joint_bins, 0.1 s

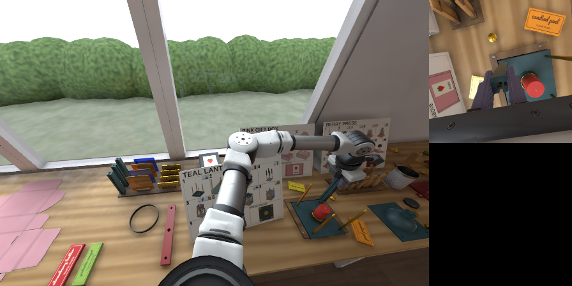R joints 16 94 89 84 89 75 -10, 547 -561 176, 0 -29 -96, -100 1 0, 20. Torso joints 671. Base. Head -7 39. Camera 255 -10 674, 77 -9 -63, -12 -99 0

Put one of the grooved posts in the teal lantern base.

128 126 130 128 129 126 128 0 128 128 128 128 128 128
